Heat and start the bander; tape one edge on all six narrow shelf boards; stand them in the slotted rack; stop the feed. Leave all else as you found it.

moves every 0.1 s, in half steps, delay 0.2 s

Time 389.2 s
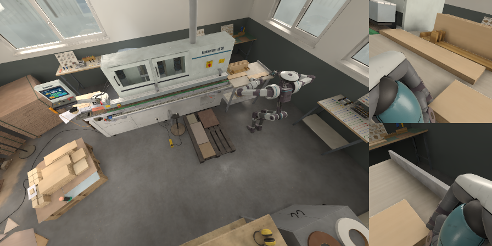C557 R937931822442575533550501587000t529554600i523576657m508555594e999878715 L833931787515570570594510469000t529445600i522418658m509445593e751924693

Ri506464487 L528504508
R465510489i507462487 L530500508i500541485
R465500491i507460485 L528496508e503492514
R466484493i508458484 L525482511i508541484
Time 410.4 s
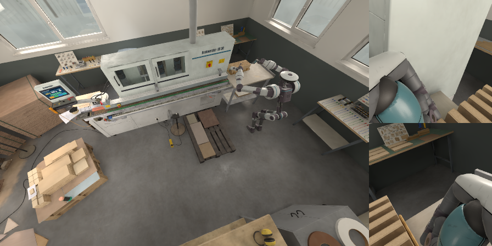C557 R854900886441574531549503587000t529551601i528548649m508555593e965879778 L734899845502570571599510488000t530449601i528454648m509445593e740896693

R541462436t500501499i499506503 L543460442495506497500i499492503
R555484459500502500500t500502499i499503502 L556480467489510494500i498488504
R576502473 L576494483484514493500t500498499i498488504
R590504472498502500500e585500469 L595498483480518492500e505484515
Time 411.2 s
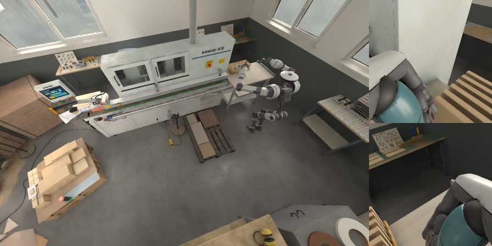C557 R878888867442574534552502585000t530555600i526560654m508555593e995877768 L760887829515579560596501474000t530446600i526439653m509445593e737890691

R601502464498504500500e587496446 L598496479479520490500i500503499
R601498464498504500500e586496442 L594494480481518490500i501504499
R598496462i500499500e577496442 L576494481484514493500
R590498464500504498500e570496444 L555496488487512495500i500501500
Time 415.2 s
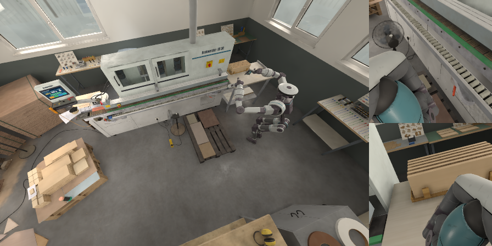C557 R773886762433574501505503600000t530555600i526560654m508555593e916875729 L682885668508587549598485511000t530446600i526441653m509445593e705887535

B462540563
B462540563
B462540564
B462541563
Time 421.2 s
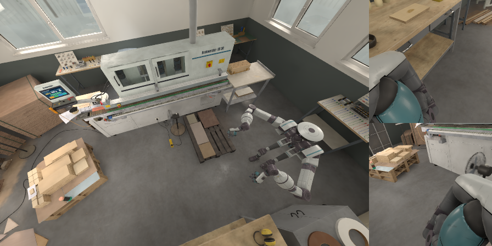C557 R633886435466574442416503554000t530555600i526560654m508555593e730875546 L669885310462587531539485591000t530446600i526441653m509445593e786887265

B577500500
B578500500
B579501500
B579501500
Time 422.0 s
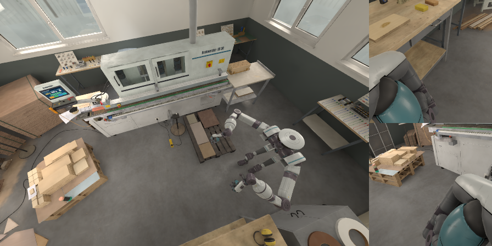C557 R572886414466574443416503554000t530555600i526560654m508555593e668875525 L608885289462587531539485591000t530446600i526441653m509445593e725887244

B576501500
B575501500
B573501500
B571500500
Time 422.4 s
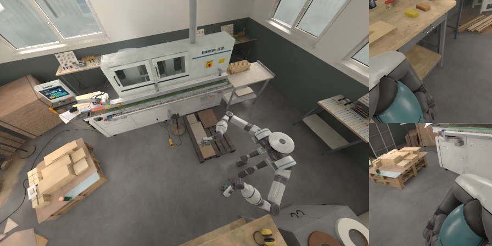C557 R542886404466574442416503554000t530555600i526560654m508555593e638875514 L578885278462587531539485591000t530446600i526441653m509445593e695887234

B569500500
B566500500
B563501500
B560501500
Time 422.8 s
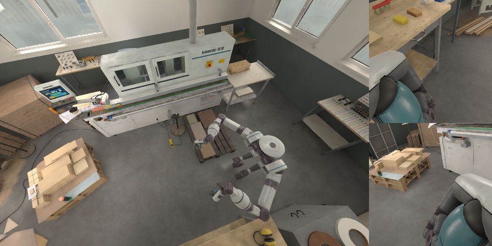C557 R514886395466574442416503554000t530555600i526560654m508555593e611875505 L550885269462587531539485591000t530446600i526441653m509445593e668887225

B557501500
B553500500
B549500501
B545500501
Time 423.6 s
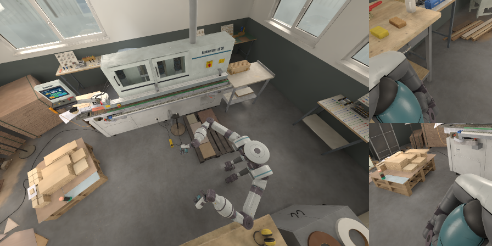C557 R473887380466574442416503553000t530555600i526560654m508555593e572875492 L510885255462587531539485591000t530446600i526441653m509445593e629887212

B523500500
B518500500
B513500500
B508500500
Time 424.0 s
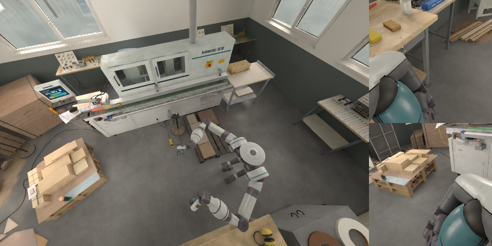C557 R463887376466575442415503553000t530555600i526560654m508555593e562875488 L499885251462587531539485591000t530446600i526441653m509445593e620887208

hold
B503500500
B506500500
B512500500
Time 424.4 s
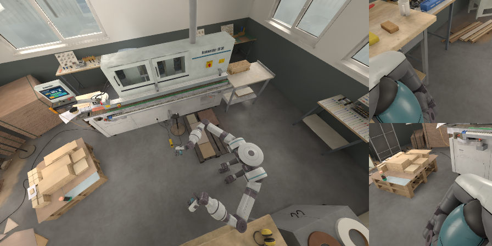C557 R460887376466574442415503553000t530555600i526560654m508555593e560875488 L497885250462587531539485591000t530446600i526441653m509445593e618887208

B517500500
B522500499
B527500499
B531500500
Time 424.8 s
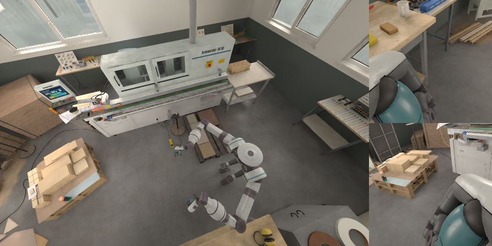C557 R455886374466574442416503553000t530555600i526560654m508555593e554875486 L492885249461587531539485591000t530446600i526441653m509445593e612887206

B535500500
B540500500
B544500499
B548500500
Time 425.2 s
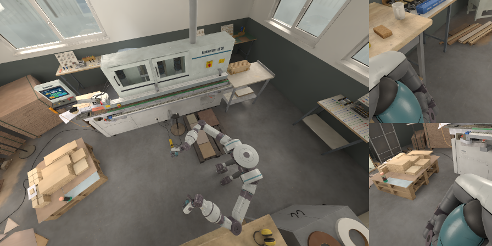C557 R443886370466574442416503554000t530555600i526560654m508555593e541875482 L479885245462587531539485591000t530446600i526441653m509445593e598887201

B552500500
B556500500
B559500499
B562500499
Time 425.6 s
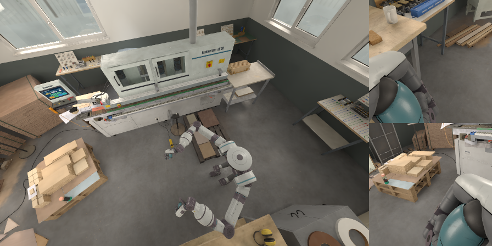C557 R424886364466574442416503554000t530555600i526560654m508555593e521875475 L460885239462587531539485591000t530446600i526441653m509445593e578887194

B565500499
B567500500
B570500500
B572500499
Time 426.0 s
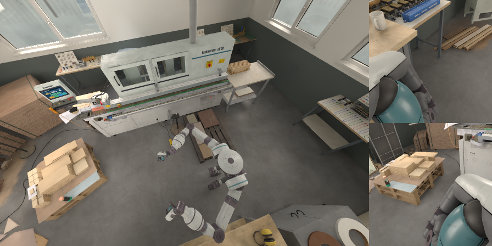C557 R399886356466574443416503554000t530555600i526560654m508555593e496875467 L435885231462587531540485591000t530446600i526441653m509445593e552887186

B574500499
B576500499
B578500500
B578500499
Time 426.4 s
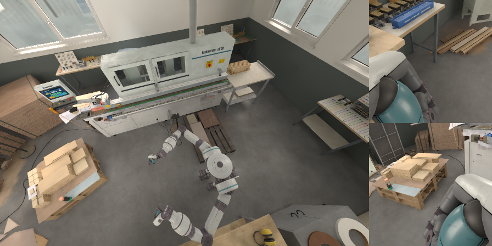C557 R370886347466574443416503554000t530555600i526560654m508555593e467875458 L406885222462587531540485591000t530446600i526441653m509445593e523887177

B578500499
B579500499
B579500500
B579500500
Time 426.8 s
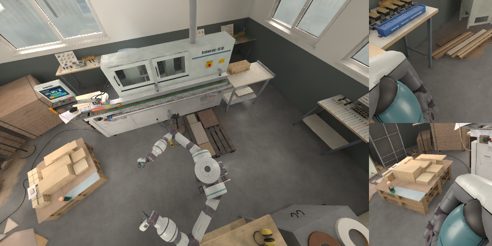C557 R339886338466574443416503554000t530555600i526560654m508555593e436875448 L375885212462587531540485590000t530446600i526441653m509445593e491887167

B579500499
B578500499
B576500499
B574500500
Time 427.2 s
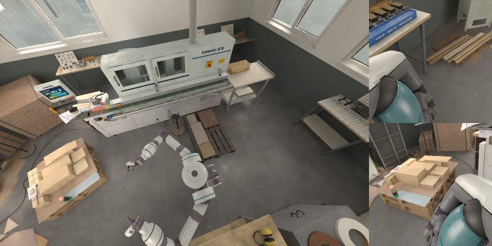C557 R304886327466574443416503554000t530555600i526560654m508555593e405875438 L339885201462587531540485590000t530446600i526441653m509445593e460887157

B573500500
B571500499
B569500499
B566500499
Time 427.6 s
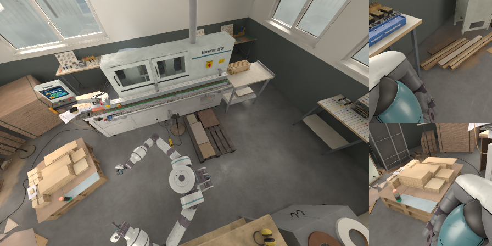C557 R279886319466574443416503554000t530555600i526560654m508555593e376875429 L314885193462587531540485590000t530446600i526441653m509445593e431887148

B563500500
B560500500
B556500500
B553500499
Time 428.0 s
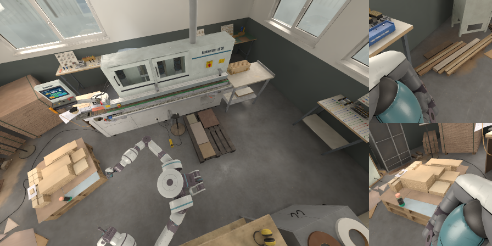C557 R250886310466574443416503554000t530555600i526560654m508555593e351875421 L285885184462587531540485590000t530446600i526441653m509445593e406887140

B549499499
B545499500
B541500500
B537500500
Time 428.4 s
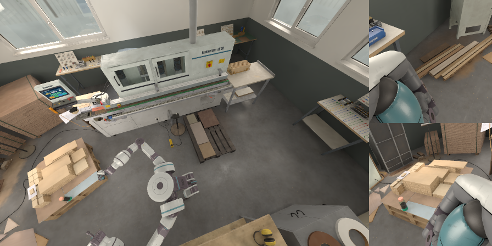C557 R230887304465574443416503555000t530555600i526560654m508555593e332875415 L265885178462587531540485590000t530446600i526441653m509445593e385887134

B532500499
B527500500
B523500500
B518500500
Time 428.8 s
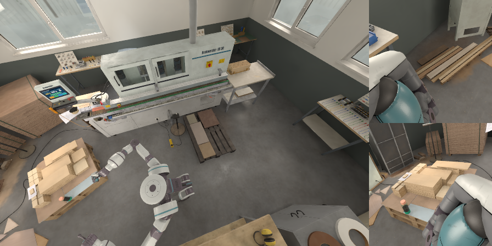C557 R218887300465575443416503555000t530555600i526560654m508555593e319875411 L253885174462587531540485590000t530446600i526441653m509445593e372887130

B513500500
B508500500
hold
hold
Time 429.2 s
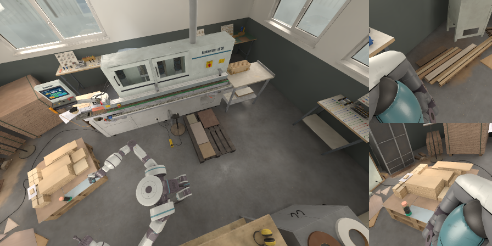C557 R211887298465574443416503555000t530555600i526560654m508555593e313875409 L246885172462587531540485590000t530446600i526441653m509445593e367887128

hold
B501500499
B505500497
B511501493
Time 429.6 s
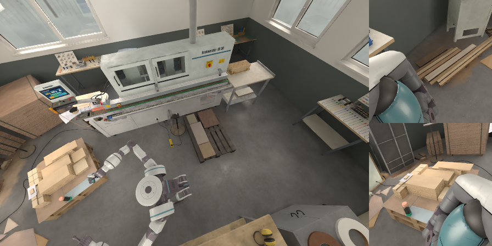C557 R212886298465574443416503555000t530555600i526560654m508555593e313875409 L246885172462587531541485590000t530446600i526441653m509445593e366887128

B516502489
B521502486
B526502482
B532502479
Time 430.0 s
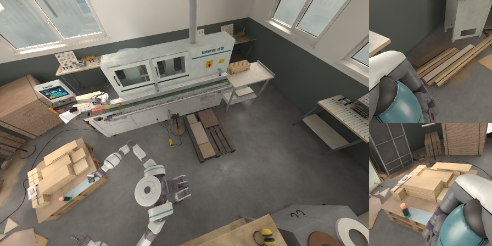C557 R208886302464574444418503557000t530555600i526560654m508555593e311875410 L239885175463587532543485589000t530446600i526441653m509445593e357887127

B536502475
B541502472
B545503469
B550503466
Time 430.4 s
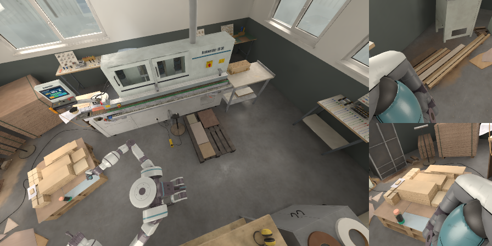C557 R197886312460574446421503562000t530555600i526560654m508555593e307875413 L220885183465587535548485586000t530446600i526441653m509445593e332887128

B554503463
B558503460
B561504457
B564503455
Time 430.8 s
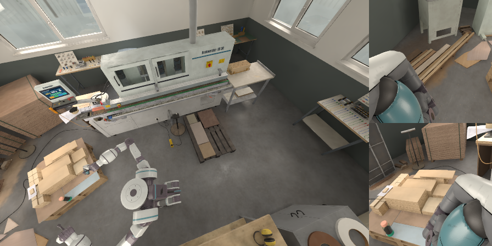C557 R181886328455574450428503569000t530555600i526560654m508555593e300875419 L192885198468587538557485581000t530446600i526441653m509445593e296887133

B567503454
B570503452
B573504450
B575503449
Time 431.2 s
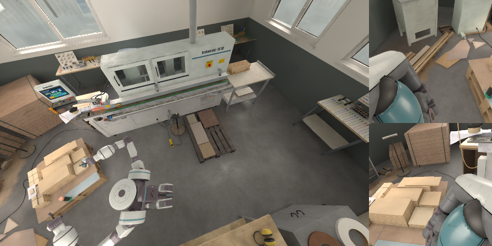C557 R163886352449574457438503578000t530555600i526560654m508555593e293875427 L157885222474587542567485573000t530446600i526441653m509445593e251887144

B576503448
B577503447
B578504446
B578503446
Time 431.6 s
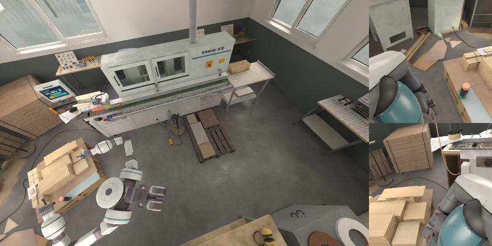C557 R147886382443574465450503587000t530555600i526560654m508555593e287875437 L121885254480587545577485562000t530446600i526441653m509445593e203887163

B578503446
B578503446
B577503446
B576503447
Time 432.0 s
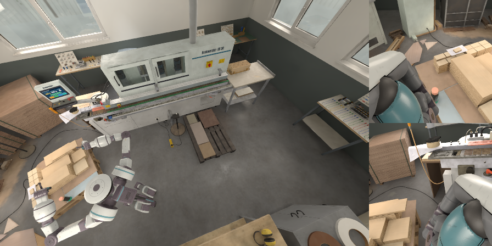C557 R134886421438574475466503594000t530555600i526560654m508555593e282875448 L086885299489587548586485548000t530446600i526441653m509445593e156887191

B575504449
B573504450
B571503451
B568503453
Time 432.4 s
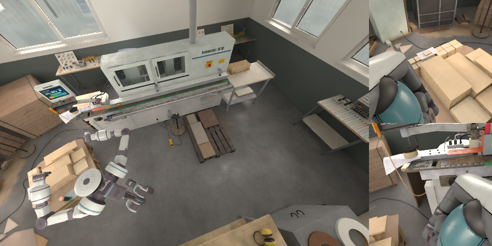C557 R129886450435574483478503598000t530555600i526560654m508555593e279875460 L065885336495587549592485536000t530446600i526441653m509445593e116887224

B566503455
B562503457
Ri500499500 B559503459
B555504462
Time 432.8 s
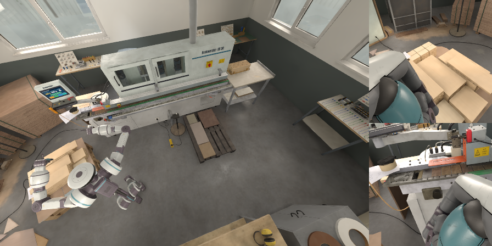C557 R128886482434574492492503600000t530555600i526560654m508555593e277875470 L049885377502587549596485523000t530446600i526441653m509445593e085887259

Ri500499500 B551503465
B547503468
B542503471
B537503474
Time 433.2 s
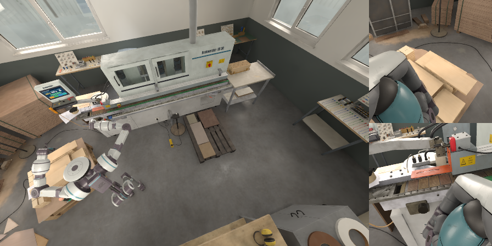C557 R129887506433574500503503600000t530555600i526560654m508555593e277875479 L040885410507587549598485513000t530446600i526441653m509445593e064887288

B532502477
B528502481
B523502485
B517501488
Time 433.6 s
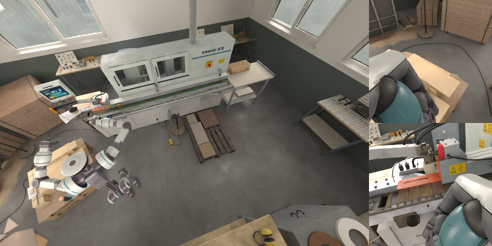C557 R132887522433574504510503599000t530555600i526559653m508555593e278875484 L037885434510587548599485506000t530446600i526441653m509445593e052887308

B512501492
B506501496
hold
hold
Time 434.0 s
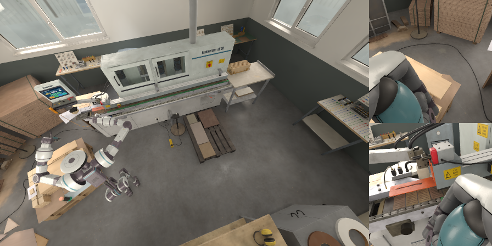C557 R134887530433574506513503599000t530555600i526559653m508555593e278875486 L035885444512587548599485503000t530446600i526441653m509445593e047887316

hold
hold
hold
hold
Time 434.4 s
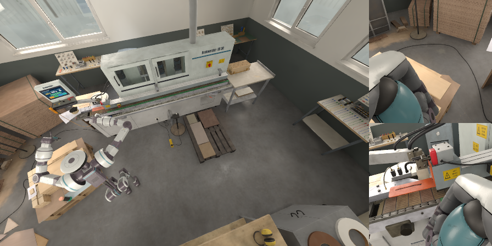C557 R134886529433574507513503599000t530555600i526559653m508555593e278875486 L036885443512587548599485503000t530446600i526441653m509445593e048887316

hold
hold
R487488478506490499500 L505502474502500502500
R474476457514480497500 L511504448
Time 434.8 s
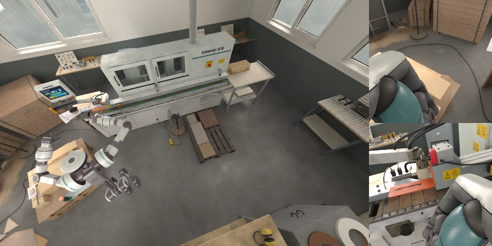C557 R134886529433574507513503599000t530555600i526559653m508555593e278875486 L036885443512587548599485503000t530446600i526441653m509445593e047887316

R462466437519472494500 L515506419505498503500
R458460429521470493500 L518506404505498505500e497510400
R458460427523468495500e483486506 L520508395505498505500e500506387
R458460429523468495500e483484506 L522508395505500505500e506502386
